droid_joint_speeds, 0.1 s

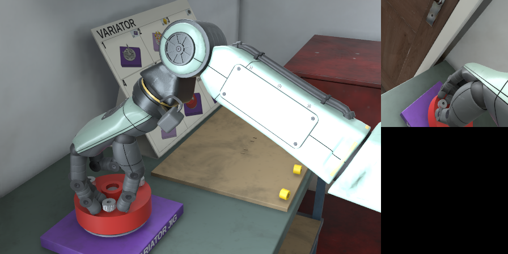R joints 5 8 105 15 -79 -23, 609 25 893, 0 1 -100, 94 34 0, 20, tips 19 37 148, 31 76 150, 8 76 150, -14 49 79. Torso joints 706. Camera 238 451 1278, 44 -79 -43, -88 -48 0

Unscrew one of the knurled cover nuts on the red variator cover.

[-0.35, -0.11, 0.14, -0.93, 0.16, 1.41, 0.90, 0.000, 0.013, 0.010, 0.000, 0.000, 0.000, 0.000, 0.000, 0.000, 0.000, 0.000, 0.000, 0.000]
